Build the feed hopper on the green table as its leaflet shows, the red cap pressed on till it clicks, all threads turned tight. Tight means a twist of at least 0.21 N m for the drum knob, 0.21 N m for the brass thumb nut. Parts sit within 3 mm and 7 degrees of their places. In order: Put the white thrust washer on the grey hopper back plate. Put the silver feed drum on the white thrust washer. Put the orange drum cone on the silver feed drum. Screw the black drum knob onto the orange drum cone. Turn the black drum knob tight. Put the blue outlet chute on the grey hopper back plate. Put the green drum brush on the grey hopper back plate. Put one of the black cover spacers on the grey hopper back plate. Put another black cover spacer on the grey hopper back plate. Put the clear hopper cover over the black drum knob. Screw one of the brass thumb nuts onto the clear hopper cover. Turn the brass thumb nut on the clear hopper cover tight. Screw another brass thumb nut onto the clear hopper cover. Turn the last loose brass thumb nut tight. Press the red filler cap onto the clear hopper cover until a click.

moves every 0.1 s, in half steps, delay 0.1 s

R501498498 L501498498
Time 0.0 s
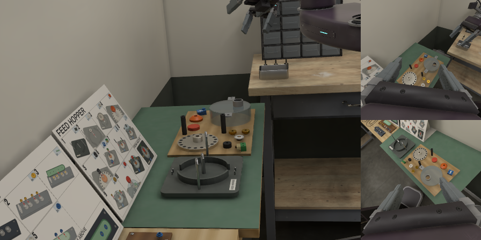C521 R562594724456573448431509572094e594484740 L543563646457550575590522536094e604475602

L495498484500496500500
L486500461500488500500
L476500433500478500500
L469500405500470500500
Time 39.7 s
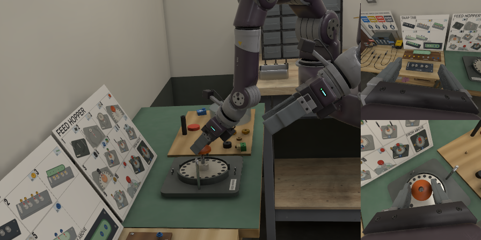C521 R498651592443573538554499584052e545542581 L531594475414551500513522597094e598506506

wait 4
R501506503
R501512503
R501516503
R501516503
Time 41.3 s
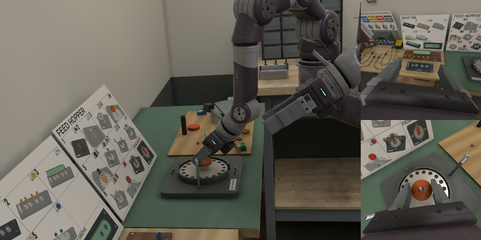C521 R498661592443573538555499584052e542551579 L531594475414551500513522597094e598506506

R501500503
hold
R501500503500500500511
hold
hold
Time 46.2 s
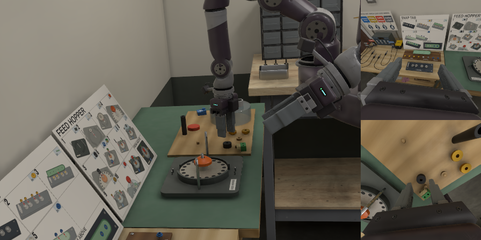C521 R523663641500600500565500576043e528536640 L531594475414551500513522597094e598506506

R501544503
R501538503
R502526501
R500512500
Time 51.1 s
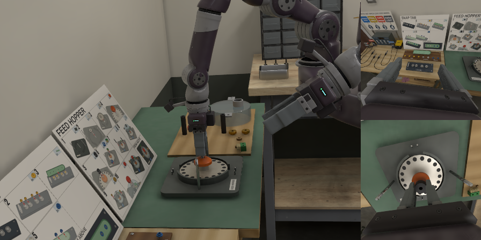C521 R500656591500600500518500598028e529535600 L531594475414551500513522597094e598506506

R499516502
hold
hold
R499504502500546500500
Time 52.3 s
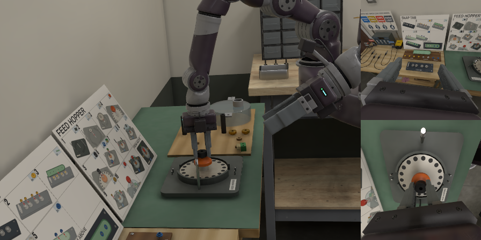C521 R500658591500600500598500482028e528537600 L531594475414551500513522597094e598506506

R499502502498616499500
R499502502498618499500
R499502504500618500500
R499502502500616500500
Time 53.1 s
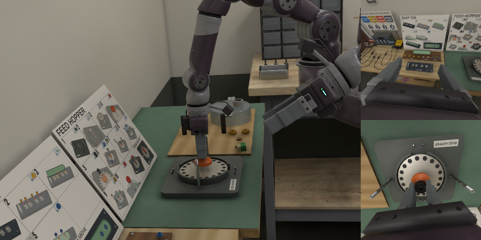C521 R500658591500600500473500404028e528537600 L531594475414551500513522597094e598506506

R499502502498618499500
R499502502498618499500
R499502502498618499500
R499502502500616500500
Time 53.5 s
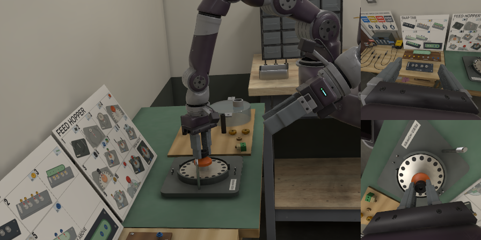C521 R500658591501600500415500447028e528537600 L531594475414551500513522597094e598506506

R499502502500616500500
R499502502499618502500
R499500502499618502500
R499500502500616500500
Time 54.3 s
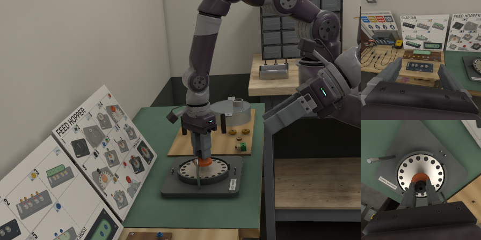C521 R500658591500600500438500578028e528537600 L531594475414551500513522597094e598506506

hold
R499500502500500500511
hold
hold
hold
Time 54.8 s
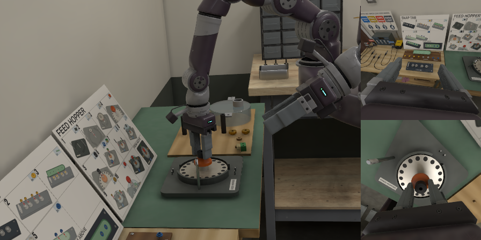C521 R500658591500600500438500578039e528537600 L531594475414551500513522597094e598506506

R503498503499476502500
R503498503499434502500
R502498501500400500500
R500498500500388500500
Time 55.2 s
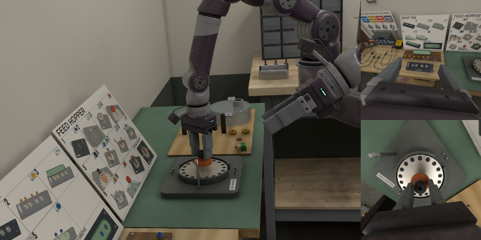C521 R500658591500600500423500564039e528537600 L531594475414551500513522597094e598506506

R502500501500386500500
R501498503500388500500
R501498503500388500500
R501498503499388502500
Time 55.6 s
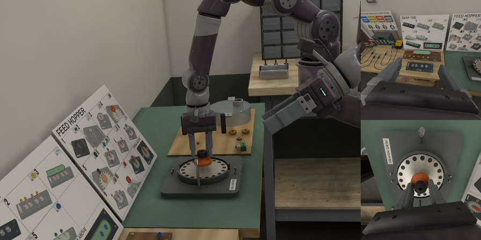C521 R500658591500600500402500478039e528537600 L531594475414551500513522597094e598506506

R502500501499388502500
R502498501500388500500
R502498501502386501500
R501498503502386501500
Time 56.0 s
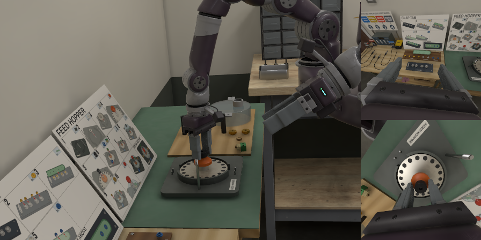C521 R500658591500600499449500414039e529537600 L531594475414551500513522597094e598506506

R501500503500388500500
R502498501500388500500
R502498501500386500500
R502498501499386502500
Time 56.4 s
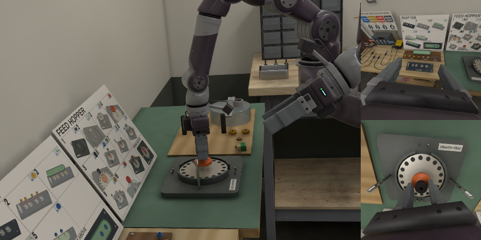C521 R500658591500600500517500402039e529537600 L531594475414551500513522597094e598506506

R501500503499388502500
R501498503502388501500
R501498503502388501500
R502498501500388500500
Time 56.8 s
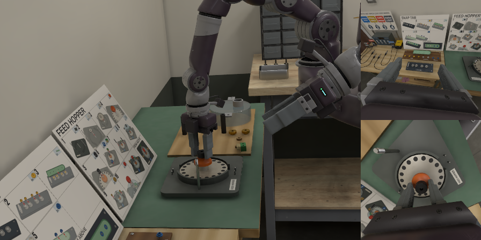C521 R500658591500600500589500454039e529537600 L531594475414551500513522597094e598506506

R502500501500388500500
R502500501499386502500
R501498503499386502500
R501498503499388502500
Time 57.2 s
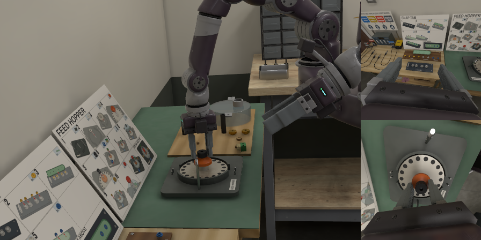C521 R500658591500600499597500524039e529538600 L531594475414551500513522597094e598506506

R501498503501388503500
R502498501502388501500
R502498501500388500500
R502498501500388500500
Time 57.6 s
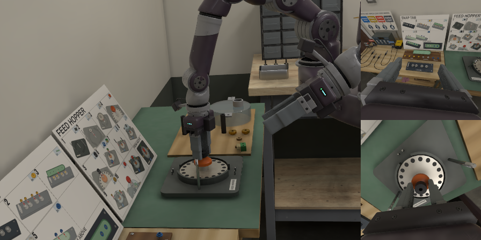C521 R500658591500600500540500592039e529538600 L531594475414551500513522597094e598506506

R501498503499412502500
R501498503499454502500
hold
hold
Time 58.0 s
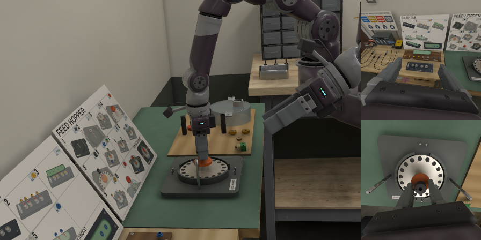C521 R500658591500600500490500600039e529538600 L531594475414551500513522597094e598506506

R502500501500502500462
hold
R501498503
hold
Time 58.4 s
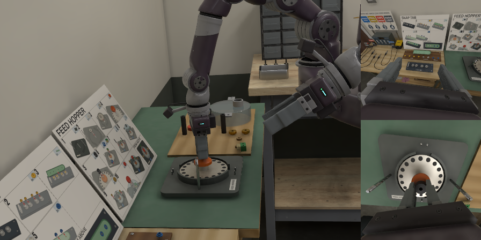C521 R500658591500600500491500600028e529538600 L531594474414551500513522597094e598506506

R501498503500524500500
R501498503500568500500e492498497 Le500502500
R501498503500602500500
R501498503498616499500
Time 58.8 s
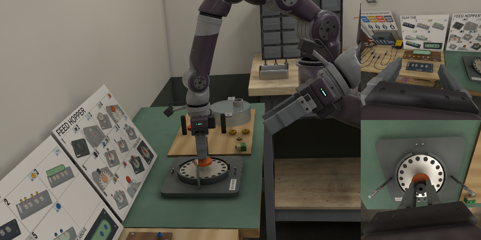C521 R500658591500600500522500597027e528537600 L531594475414550500513522597094e598506506

R501498503498616499500
R501498503498616499500
R501498503498616499500
R501498503498616499500
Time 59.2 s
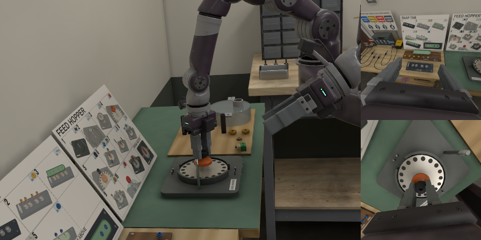C521 R500658591500600500587500549027e529537600 L531594474414551500513522597094e598506506

R499498502498616499500
R499498502498614499500
R499498502498616499500
R499498502498616499500
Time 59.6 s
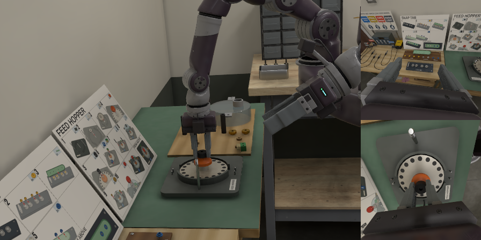C521 R500658591500600500595500468027e528537600 L531594475414551500513522597094e598506506

R499498502498616499500
R499498502497616501500
R499498502497616501500
R499498502498616499500
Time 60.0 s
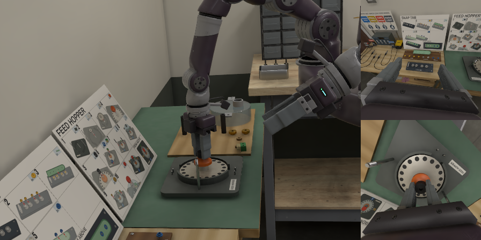C521 R500658591500600500549500413027e529537600 L531594474414551500513522597094e598506506

R499498502497616501500
R499498502497616501500
R499498504497616501500
R499498504497616501500
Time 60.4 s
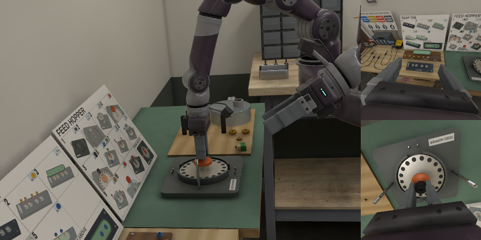C521 R500658591500600500459500409027e529538600 L531594474414551500513522597094e598506506

R499498504497616501500
R499498504497616501500
R499496504497616501500
R499496504497616501500
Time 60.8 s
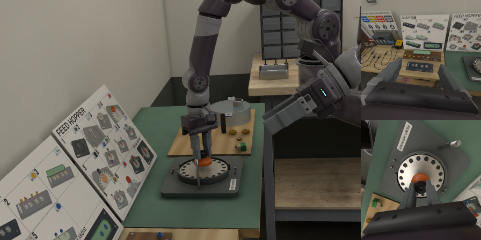C521 R500658591500600500405500470027e529538600 L531594474414551500513522597094e598506506

R499496504500616500500
R499496504500616500500
R501496504500616500500
R501496504500614500500
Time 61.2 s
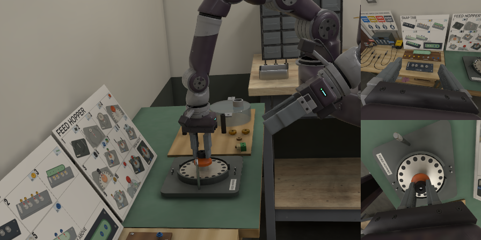C521 R500659591500600500409500541027e529538600 L531594474414551500513522597094e598506506

R501496504500590500500
R501496504500546500500
hold
hold
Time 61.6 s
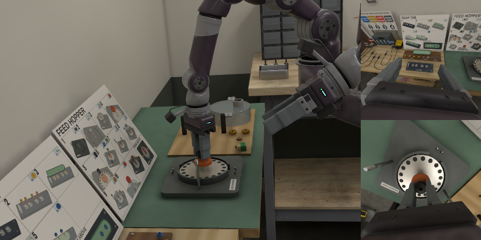C521 R500659591500600500450500586027e529538600 L531594474414551500513522597094e598506506

R501496503500500500511
hold
hold
hold
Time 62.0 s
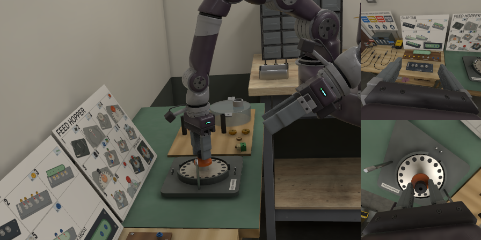C521 R500658591500600500450500587038e529537600 L531594475414551500513522597094e598506506

R501500503500492500500
R501500503500454500500
R502498501499412502500
R502498501499388502500
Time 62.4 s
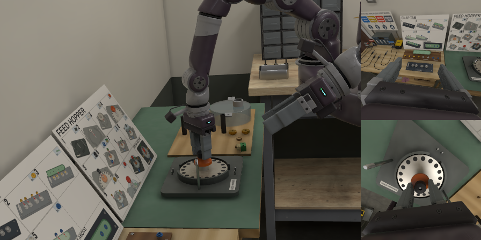C521 R500658591500600500439500579038e529538600 L531594475414551500513522597094e598506506

R502498501500384500500
R501498503500384500500
R501498503500384500500
R501498503500384500500
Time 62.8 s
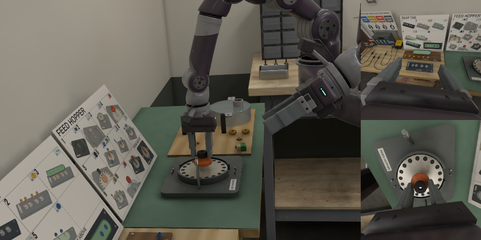C521 R500658591500600499400500499038e529538600 L531594475414551500513522597094e598506506

R502498501500386500500
R502498501499386502500
R502500501499384502500
R501500503502384501500
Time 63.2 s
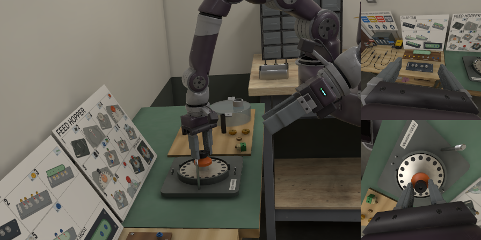C521 R500658591500600499433499426038e529538600 L531594475414551500513522597094e598506506

R501498503502384501500
R502498501500384500500
R502498501500386500500
R501498503500386500500
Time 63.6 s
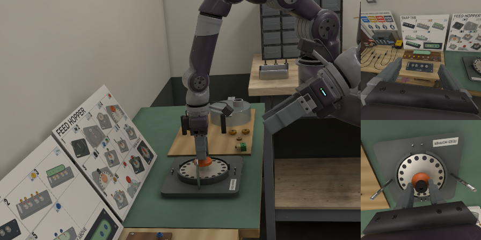C521 R500658591500600500510499401038e529538600 L531594475414551500513522597094e598506506

R501498503499384502500
R502498501499384502500
R502498501502384501500
R502498501502384501500
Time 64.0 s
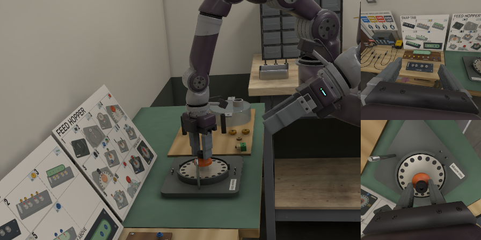C521 R500658591500600499581500441038e530538600 L531594475414551500513522597094e598506506

R501500503500384500500
R501500503499386502500
R501498503499384502500
R502498501501384503500
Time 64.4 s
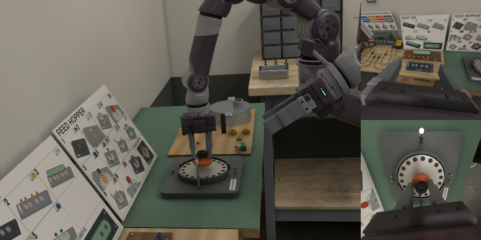C521 R500658591500600499600500510038e529538601 L531594475414551500513522597094e598506506

R502498501502384501500
R502498501500386500500
R502498501500386500500
R501498503499384502500
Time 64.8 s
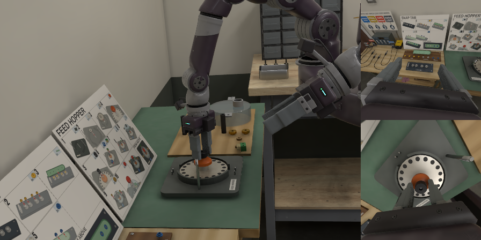C521 R500658591500600500551500586038e530538600 L531594475414551500513522597094e598506506

R501498503499392502500
R501500503500432500500
R502500501500474500500
hold
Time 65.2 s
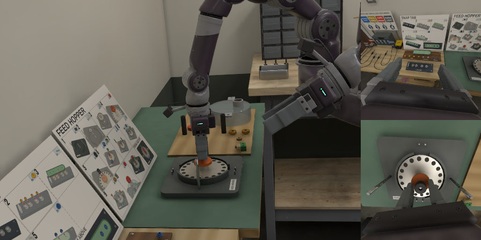C521 R500658591500600500493500600038e530538601 L531594475414551500513522597094e598506506

R502498501500500500462
hold
hold
hold
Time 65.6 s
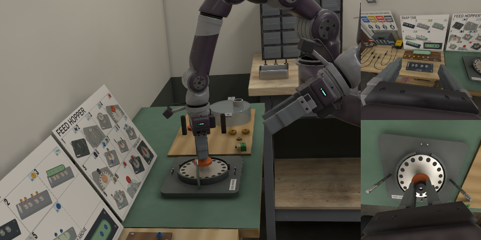C521 R500658591500600500491500600028e530538600 L531594475414551500513522597094e598506506

R501498503500508500500
R501498503500546500500
R501498503500588500500
R501498503500612500500
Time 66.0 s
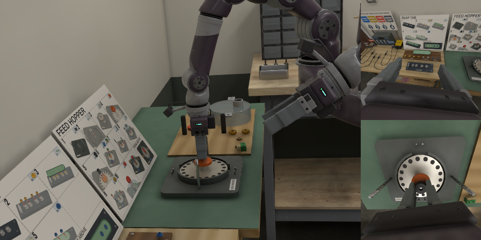C521 R500658591500600500523500597028e530538600 L531594475414551500513522597094e598506506

R501498503500616500500e494496498 Le500502500
R501498503500616500500
R501498503498616499500
R501498503498616499500
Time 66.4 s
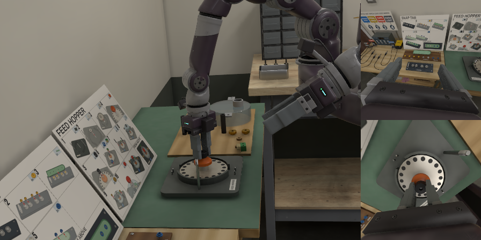C521 R500658591500600500587500549028e529538600 L531594475414551500513522597094e598506506

R499498502500616500500
R499498502500614500500
R499498502498616499500
R499498502498616499500
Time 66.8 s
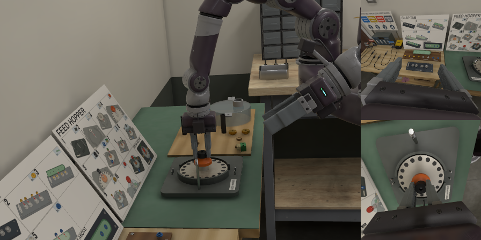C521 R500658591500600500595500468028e529538600 L531594475414551500513522597094e598506506

R499498502500616500500
R499498502500616500500
R499498502498616499500
R497498501498616499500
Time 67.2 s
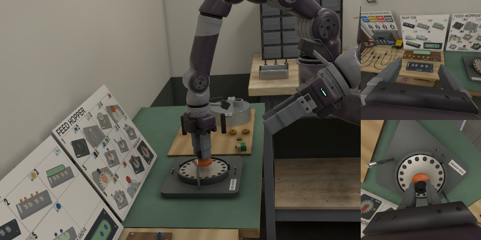C521 R500658591500600500540500408028e529538600 L531594474414551500513522597094e598506506

R497496501498616499500
R497496501500616500500
R499496504500616500500
R499496504499614502500
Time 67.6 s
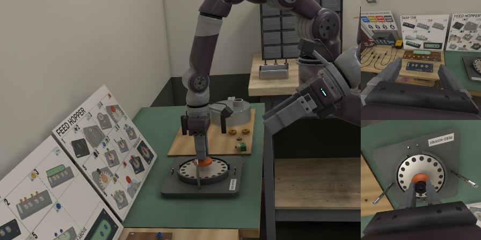C521 R500658591501600500468500405028e529538600 L531594475414551500513522597094e598506506

R499496504499614502500
R499496504499616502500
R499496504500616500500
R499496504500616500500
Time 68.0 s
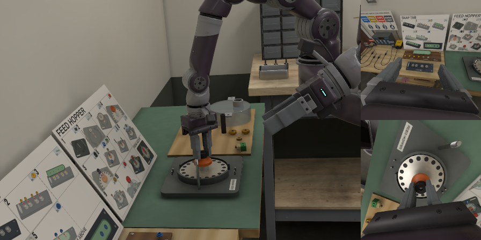C521 R500659591500600500405500469028e529538600 L531594474414551500513522597094e598506507

R499496504500616500500
R499496504500616500500
R501496504500616500500
R501496504500616500500
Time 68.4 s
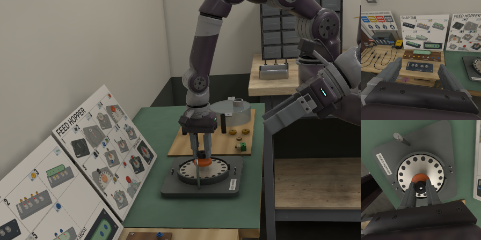C521 R500659591500600500413500550028e529538600 L531594474414551500513522597094e598506507

R501496504498608499500
R501496504498570499500
hold
R501496504500504500500
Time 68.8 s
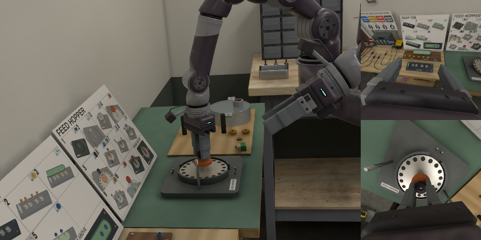C521 R500659591500600500449500586028e530538600 L531594474414551500513522597094e598506507

hold
hold
R501496504500500500511
hold
hold
